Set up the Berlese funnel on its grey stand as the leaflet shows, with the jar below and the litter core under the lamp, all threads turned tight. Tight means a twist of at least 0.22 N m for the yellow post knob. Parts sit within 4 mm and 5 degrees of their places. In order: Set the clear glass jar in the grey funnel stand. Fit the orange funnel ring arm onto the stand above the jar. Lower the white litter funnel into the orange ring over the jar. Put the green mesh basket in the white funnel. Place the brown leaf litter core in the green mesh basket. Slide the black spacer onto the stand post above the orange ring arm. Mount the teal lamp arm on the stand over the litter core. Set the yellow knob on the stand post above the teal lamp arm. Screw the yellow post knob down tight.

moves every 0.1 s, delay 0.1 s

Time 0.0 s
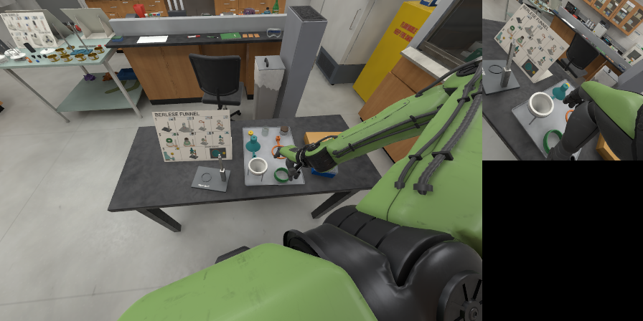C556 R544640338500600500464500593096t515488623i521606624m504606625r487607622e600535309

hold
R501499502501501502500
R502497506502504505500
R504494511503506509500
R505493514505508512500
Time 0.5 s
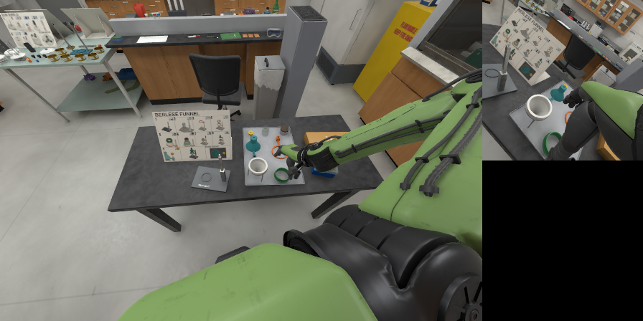C556 R545639342491599504470493595096t515488623i521606624m504606625r487607622e606539303

R505493516506509514500
R505494517507509514500
R504494519508509514500
R502495520508509514500
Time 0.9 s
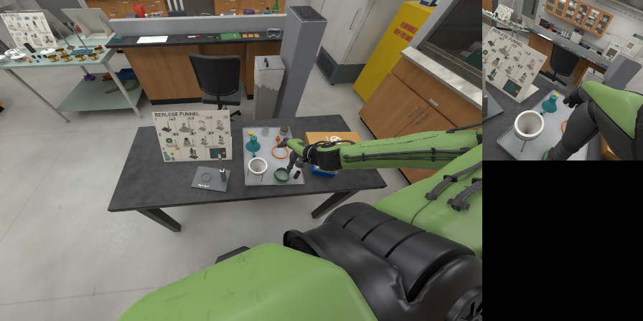C556 R546636349474595515485481597096t515488623i521606624m504606625r487607622e616556286

R501495520508509514500
R500496521508510514500
R499497523508510514500
R498498525508510513500
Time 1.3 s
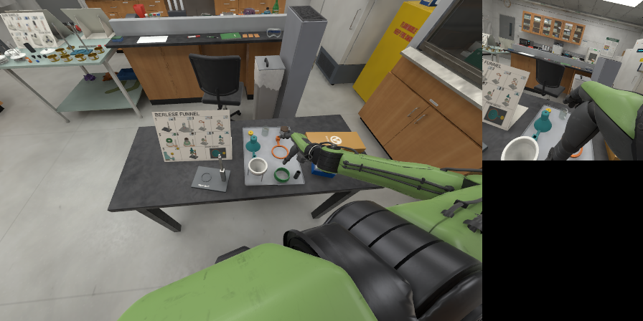C556 R545634359457585530504469595096t515488623i521606624m504606625r487607622e616578273

R497499527508510513500
R494499530507510513500
R493500533507511513500
R491500537505512514500
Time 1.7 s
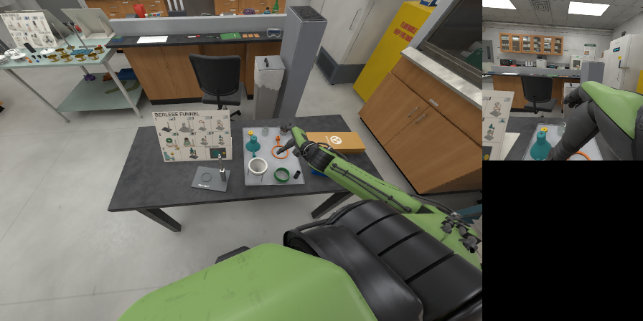C556 R543633375447570548528462588096t515488623i521606624m504606625r487607622e604602268

R489501541504512514500
R487501545503512514500
R486501549501511513500
R485501551499511513500
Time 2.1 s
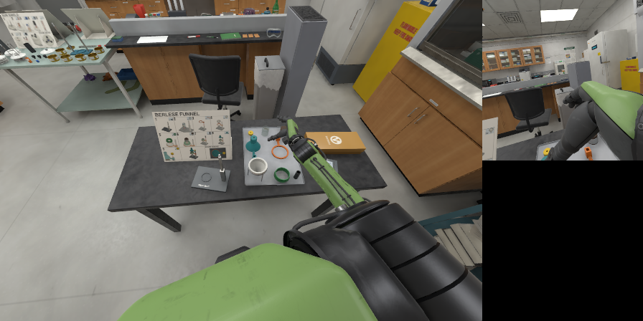C556 R537633394443557559550468580096t515488623i521606624m504606625r487607622e583619276

R486500550498510513500
R488500546497508511500
R491500537497506508500
R495499527497505506500
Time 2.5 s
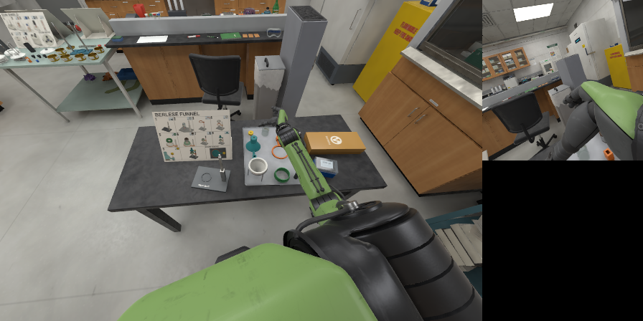C556 R531634410441550563562478575096t515488623i521606624m504606625r487607622e564621290

R499499516498503504500
R501499506
hold
hold
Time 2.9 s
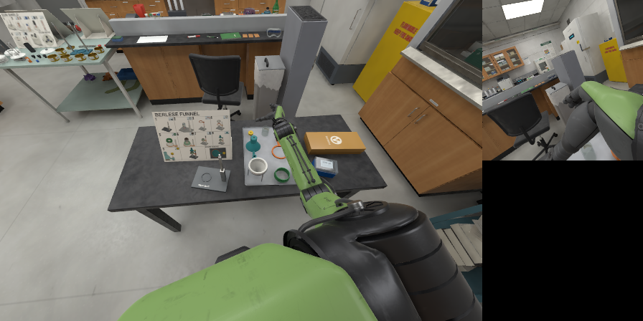C556 R530633415441549564565482574096t515488623i521606624m504606625r487607622e560620294

hold
hold
B500500499
B500500493
B500500482
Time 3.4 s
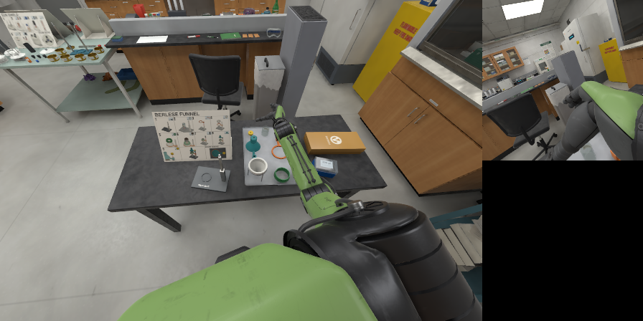C556 R531633415441549564565482574096t515488623i521606624m504606625r487607622e560620295

R500499500 B500500468
R502499500 B500500457
B500500447
R501500499500500500500 B500500439
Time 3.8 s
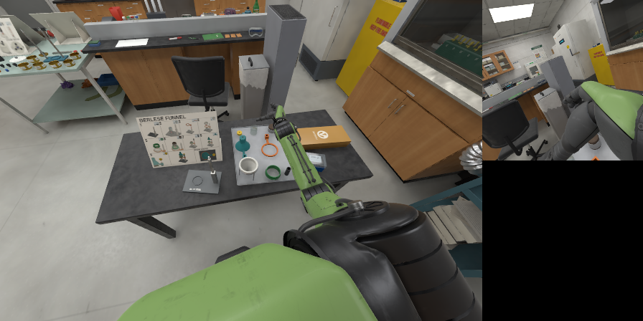C556 R531633415441549564565482574096t515488623i521606624m504606625r487607622e559620296

R501500499 B500500431
B500500427
B500500424
B500500423
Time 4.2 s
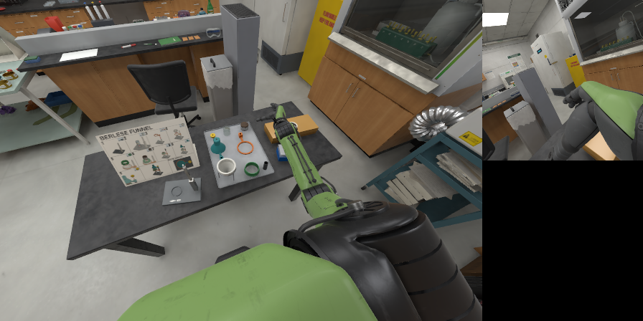C556 R531633415441549564565482574096t515488623i521606624m504606625r487607622e559620296

B500500424
B500500428
B500500433
B500500441
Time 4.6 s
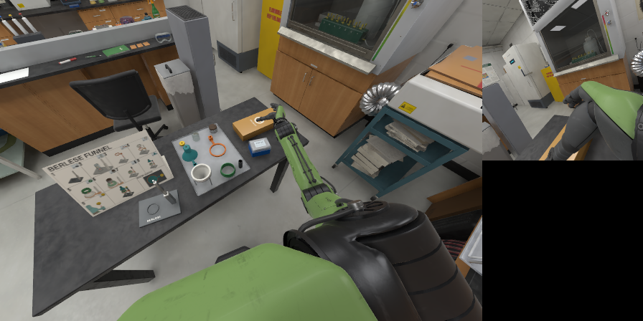C556 R531633415441549564565482574096t515488623i521606624m504606625r487607622e559620295

B500500450
R499500501 B500500460
B500500472
R498499500 B500500484
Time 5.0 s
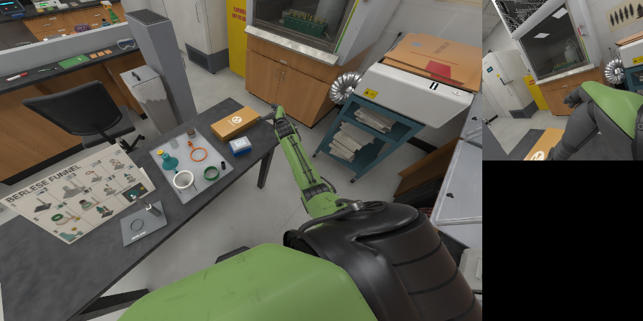C556 R531633415441549564565482574096t515488623i521606624m504606625r487607622e561620294

R497499500 B503500495
R498500501 B513500500
B529500501
B542500501
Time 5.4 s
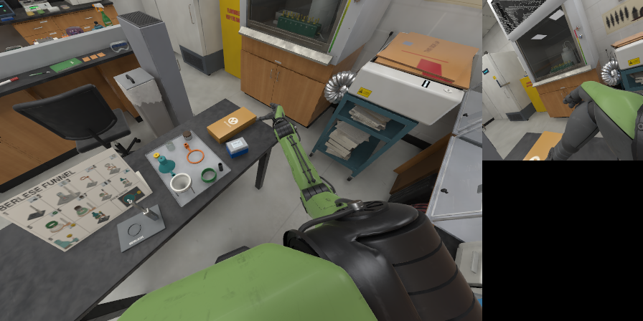C556 R530632416441549564565482574096t515488623i521606624m504606625r487607622e561620294

B548500501
B545500500
B535500500
B519500500
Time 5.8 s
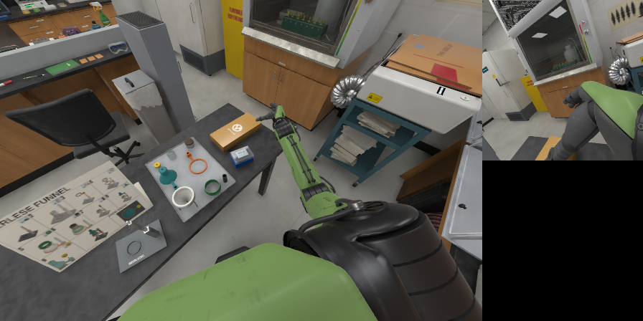C556 R531634414441550564565482574096t515488623i521606624m504606625r487607622e561620292

B505500503
R502497495 B499500512
B499500525
R498500501 B500500537
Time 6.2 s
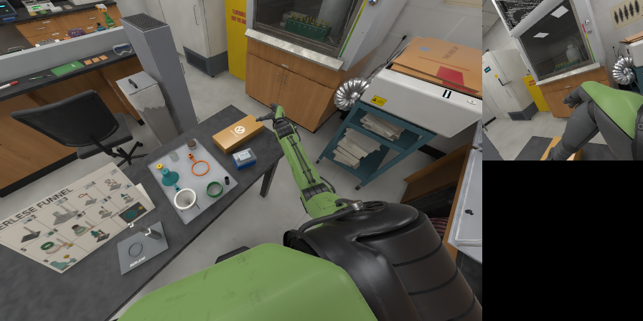C556 R530633415441549564565482574096t515488623i521606624m504606625r487607622e561620294

B500500548
R497501502 B500500557
B500500564
B500500570
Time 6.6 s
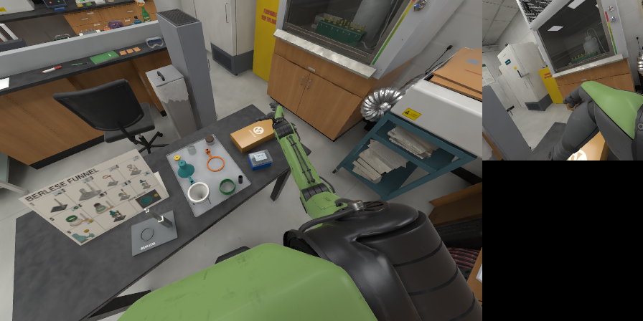C556 R530633415441549564565482574096t515488623i521606624m504606625r487607622e562620293

R499499500500500500500 B500500574
B500500577
B500500577
B500500575
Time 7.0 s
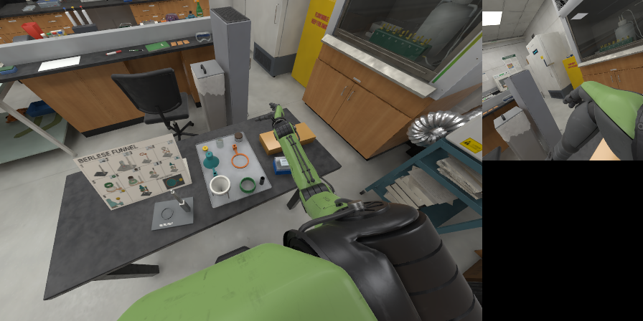C556 R530633415441549564565482574096t515488623i521606624m504606625r487607622e560620294

B500500570
B500500564
B500500557
R501500499 B500500548
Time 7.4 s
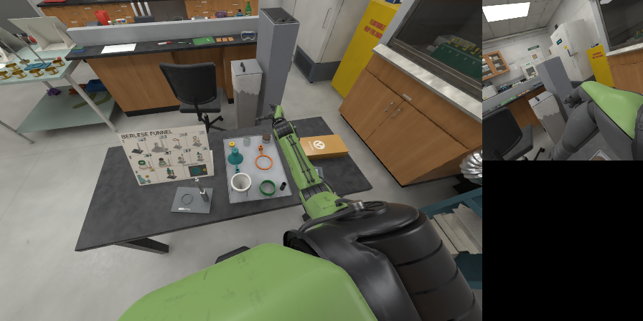C556 R530633415441549564565482574096t515488623i521606624m504606625r487607622e561620294

R501500499 B500500537
R501500499 B500500526
B500500514
R502500499
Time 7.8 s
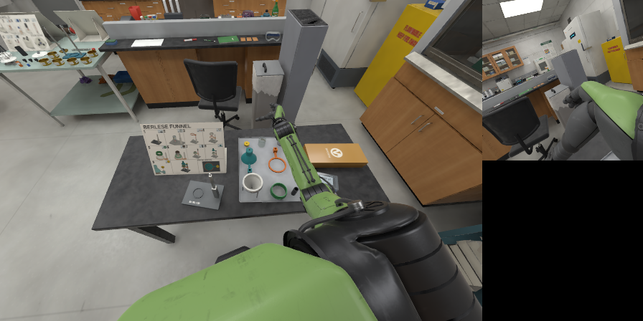C556 R530633415441549564565482574096t515488623i521606624m504606625r487607622e560620294

hold
hold
hold
hold
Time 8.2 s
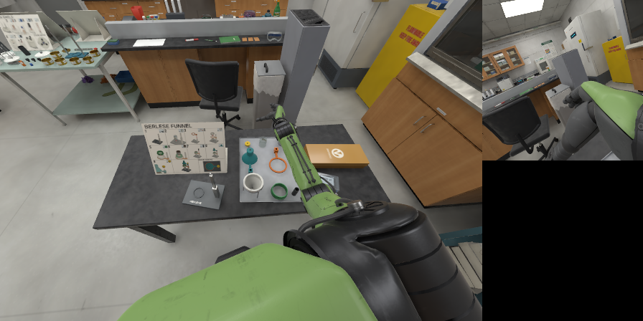C556 R531633415441549564565482574096t515488623i521606624m504606625r487607622e561620294

hold
Rr500499500
Ri501500500m501500500r500480501
Ri502500500m502500500r501448487
Ri502500500r502438457
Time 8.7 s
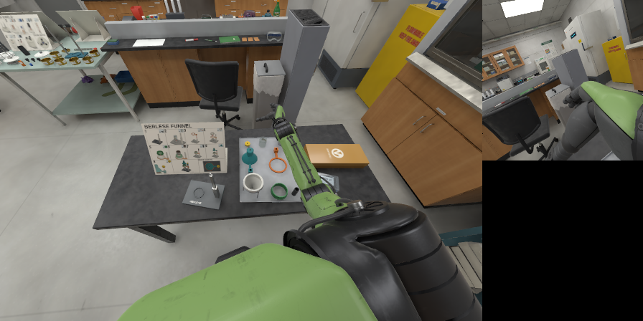C556 R531633415441549564565482574096t515488623i522605624m505606625r488581621e561620294

Rr502459447
hold
Rr501498487
Rr501500495
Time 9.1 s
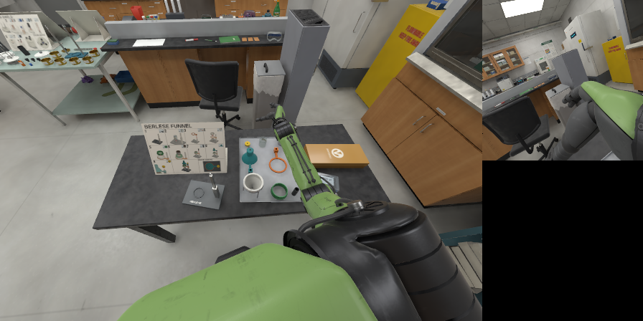C556 R531633415441549564565482574096t515488623i523606624m506606625r490540570e561620294

R500500500r500500497
R500504500e500504500
R500511500e500511500
R500519500e500518500
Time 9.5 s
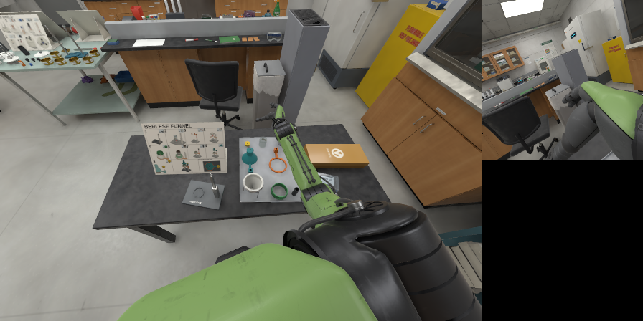C556 R531634415441549564565482574096t515488623i523606624m506606625r490540566e561620294

R500525500e499521500
R500526500e499521500
R500522500e500520500
R500518500e500520500
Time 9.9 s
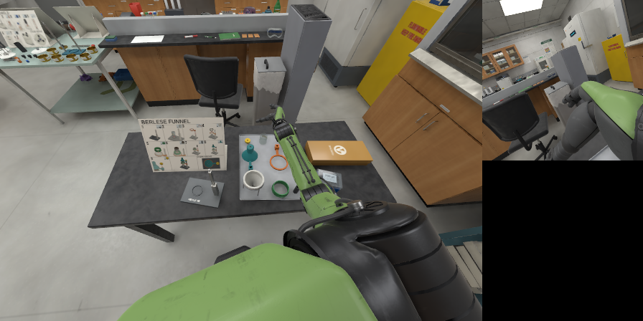C556 R531635415441549564565482574096t515488623i523606624m506606625r490540566e560620294

R500518500e500520500
R499520500e500520500
R499519500e500520500
R500519500e500520500
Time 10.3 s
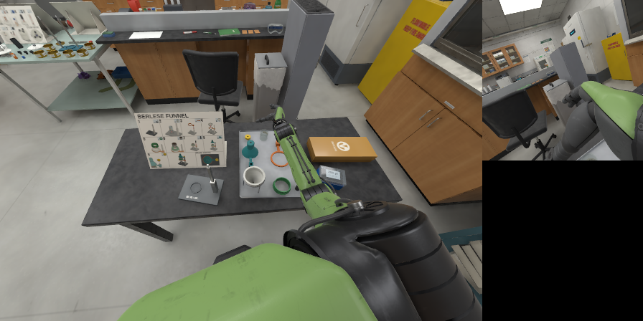C556 R530635415441549564565482574096t515488623i523606624m506606625r490540566e560620294

R500516500e501520500
R500510499e502516500
hold
R500500500
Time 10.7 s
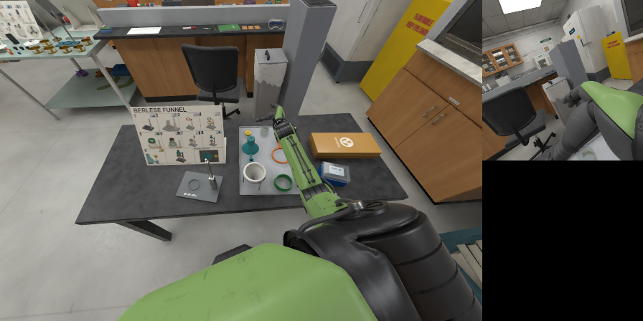C556 R531633415441549564565482574096t515488623i523606624m506606625r490540566e561620294

hold
hold
hold
R501510504498501501500t500507501i500489501m500492500
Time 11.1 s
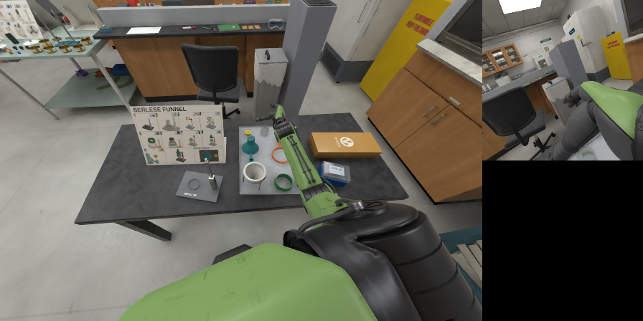C556 R531634415441549564565482574096t515488623i523605624m506606625r490540566e561620294

R502520508496502502500t500512501i500485501m500488500
R503530512494503502500t500512501i501487500m500488500
R504535515493504502500t500505500i501496500m500495500
R504536514492504503500t500506500i500498500m500495500
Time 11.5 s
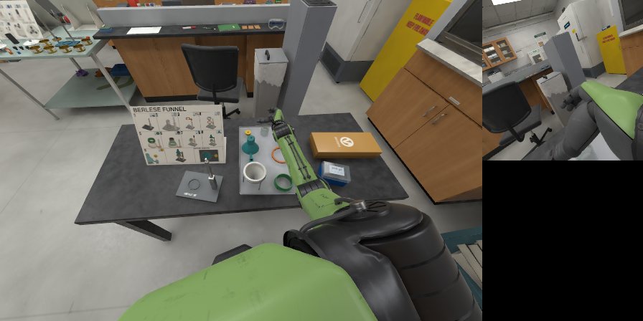C556 R532648420442553562569492572077t515500624i524591625m506594625r490540566e555618299

R504532511492504503500i500497500m500498500
R503524508493504502500t500514501i499492500m500494500r500500498
R502516506495503501500t500504500i500498500m500498500r500500499
R502508503t500498500i500503500
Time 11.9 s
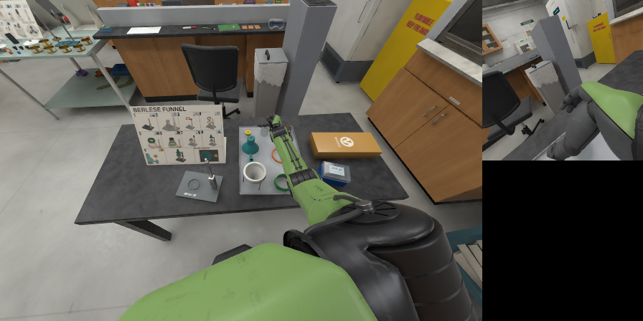C556 R533657423443557560572500569062t515510625i523585625m506589625r490540565e549614306

Rr500500501
hold
hold
R506506496
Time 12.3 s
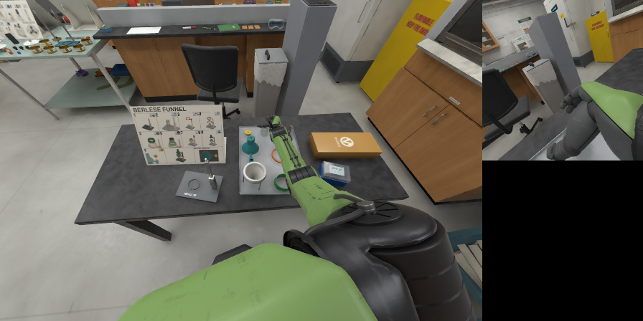C556 R533657424443557560572500569070t515505625i524589625m506589625r490540566e549614307

R510513492
R509516493
R504516497499500500500
R500514500
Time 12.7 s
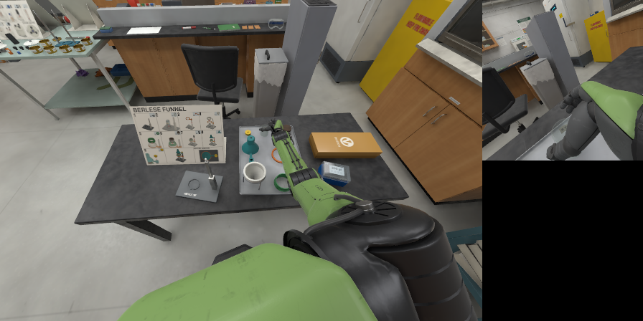C556 R536665421444557559573500569070t515504625i524589625m506589625r490540566e550614306

R499513501
R500511501
R500509500
hold
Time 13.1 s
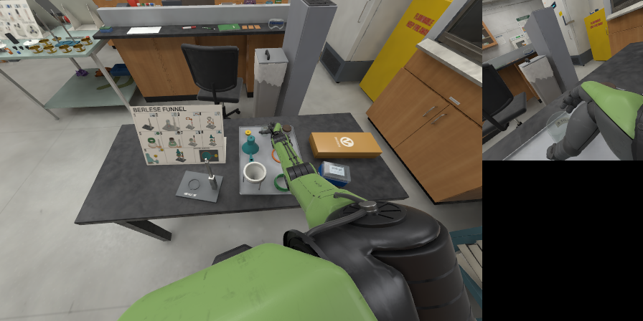C556 R536669421444557559573500569070t515504625i524589625m506589625r490540566e547612309

R500501499
hold
Rt500504500i500495500m501495500
hold
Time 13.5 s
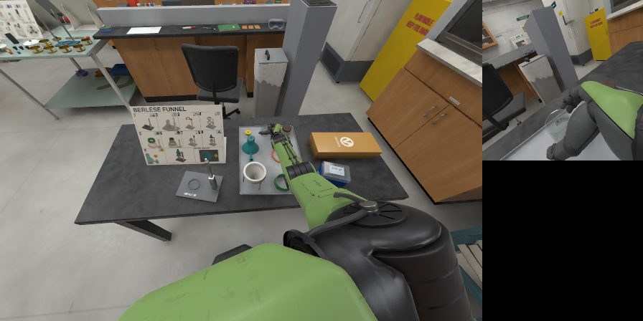C556 R536669421444557559573500569069t515505625i524588625m506588625r490540566e547612309

Rt500504500i500495500m500495500
Rt500504500i500495500m500495500
R500500500i500495500m500495500
Rt500504500i500495500m500495500
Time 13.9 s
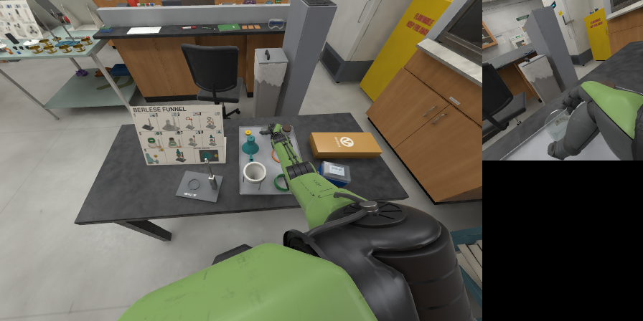C556 R536669421444558559573500569056t515510625i524581625m506581625r490540566e547612309

Rt500504500i500495500m500495500
Rt500504500i500495500m500495500
Rt500504500i500495500m500495500
Rt500504500i500495500m500495500
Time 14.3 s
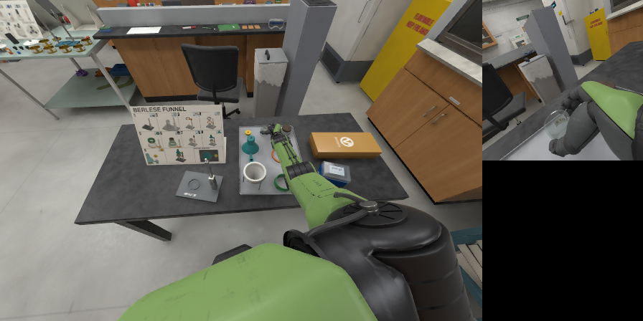C556 R536669421444558559573500569046t515514625i524575625m506576625r490540566e547612309

Rt500499500i500495500m500495500
Rt500505499i500498499m500498499
Rt501514498i500496499m500496498r500500498
Rt501523496i499494498m500493497r500500497
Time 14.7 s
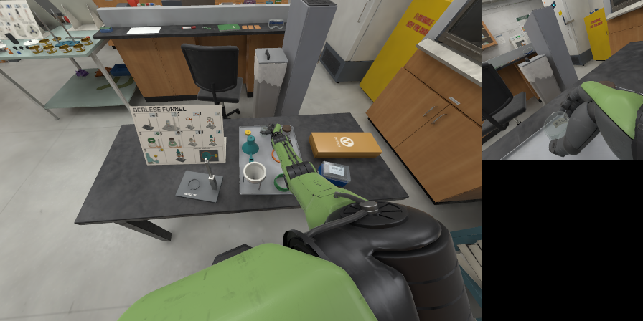C556 R536669421444558559573500569043t515516624i524574625m507574625r490540565e547612309

Ri499492498m500491497
Rt502521496i499489498m499489497r500500497
Rr500500497
hold
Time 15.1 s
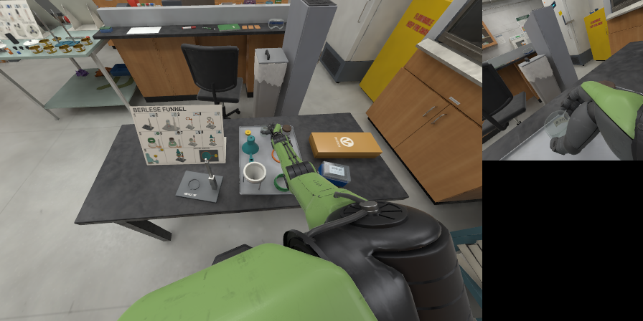C556 R536669421444558559573500569042t515517624i524573625m506573625r490540561e547612309

Rr500501497
R500496500
R500489500
R503483499501501500500r500501497
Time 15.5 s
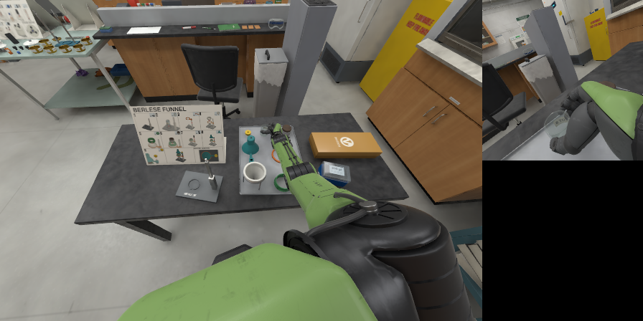C556 R536666421444558559573500569042t515516624i524573625m506573625r490541559e548613308

R507479498
R516478491501502500500
R527477482501504501500r500501499
R536481474501505502500
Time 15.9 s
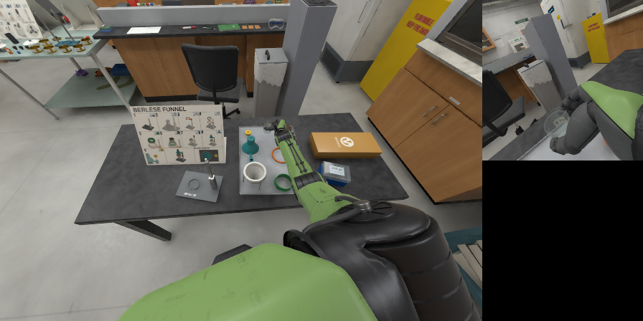C556 R546656416446556563576500565042t515516624i524573625m506573625r490542556e558618299

R541487472502505502500
R544495475502505503500
R547502480501505503500
R549504485501506502500
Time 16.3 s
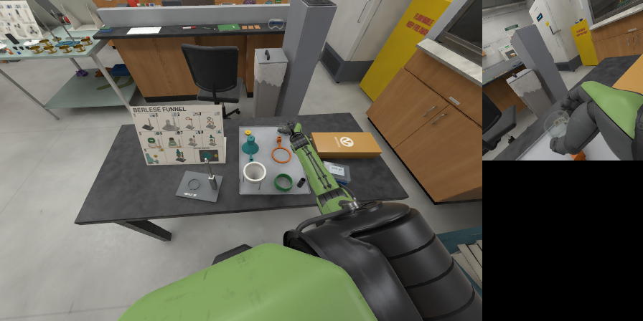C556 R566655406450553568581502559042t515516624i524573625m506573625r490543556e576618288

R551504488500506501500
R551499489498507498500
R550491490497508495500
R549484491496508494500
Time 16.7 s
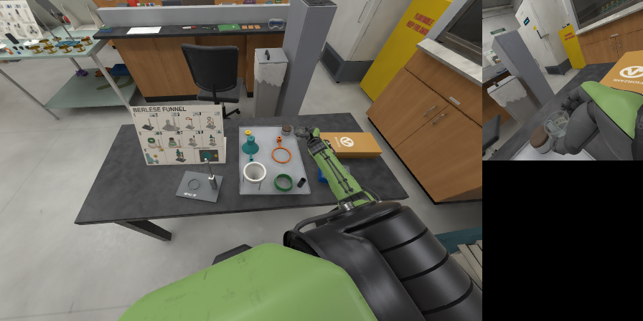C556 R586654402457556571586501551042t515516624i524573625m506573625r490543556e588611284

R548481491497508493500
R548481491497507492500
R549482490498506493500
R549483490499505494500
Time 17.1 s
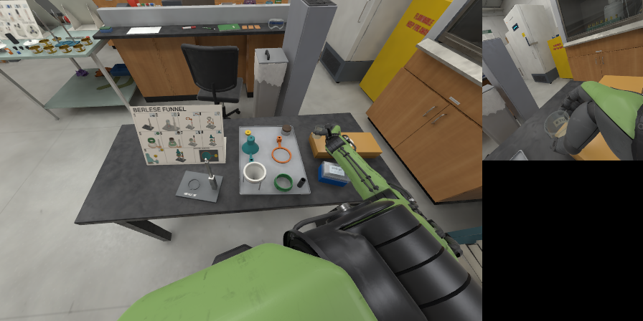C556 R608647398471563572591493542042t515516624i524573625m506573625r490543556e600601281

R550484490500504495500
R549484490501502495500
R549483489501501496500
R549481489501500497500
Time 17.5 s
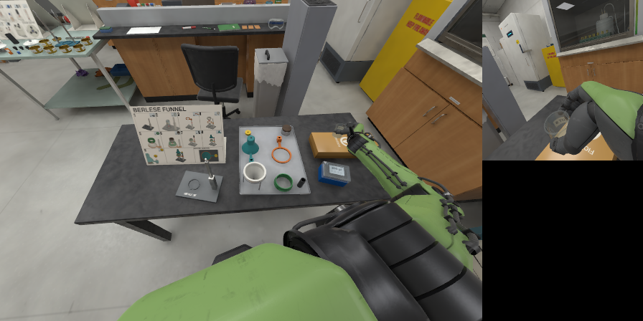C556 R632639393479564574591486538042t515516624i524573625m506573625r490543556e609589280

R548478489501499497500
R546475489501498498500
R544471490501497499500
R540469490501496499500
